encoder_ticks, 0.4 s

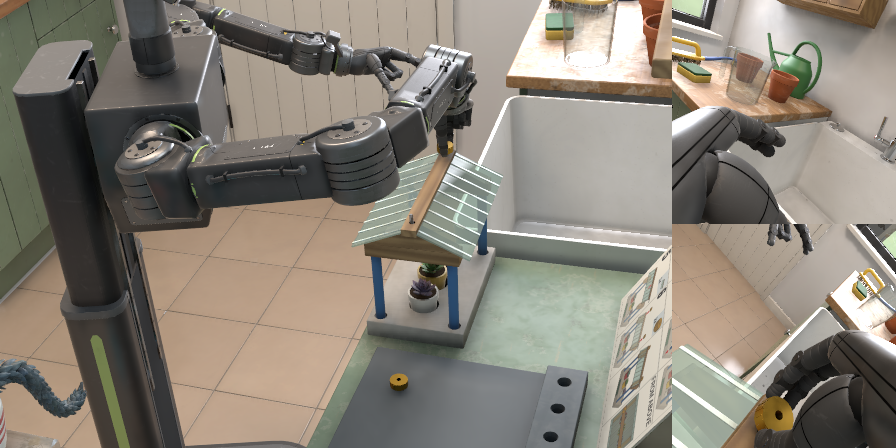R joints 103 25 -96 94 111 -53 -16, 494 47 238, 0 0 -100, 15 99 0, 21, tips 13 22 105, 21 55 105, 5 57 105, -9 36 47, -18 35 43. L joints 94 112 -114 131 -9 -19 158, 447 396 206, 70 -58 -43, -68 -73 -12, 81, tips 13 11 103, 20 -89 104, 5 -90 105, -8 -34 56, -18 -33 51. Torso joints 717. Base. Camera 385 -1449 1043, -5 84 -53, 100 0 -8
3217,2328,953,3115,3310,1450,1863,21,13,22,105,21,55,105,5,57,105,-9,36,47,-18,35,43,3119,3319,748,3534,1947,1831,3842,81,13,11,103,20,-89,104,5,-90,105,-8,-34,56,-18,-33,51,717,0,0,2048

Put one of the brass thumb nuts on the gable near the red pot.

3234,2330,971,3109,3327,1425,1863,33,13,15,104,21,64,105,5,64,105,-9,36,48,-18,35,44,3119,3319,748,3534,1947,1831,3842,81,13,10,103,20,-89,104,6,-90,105,-8,-34,55,-18,-33,51,717,0,0,2048
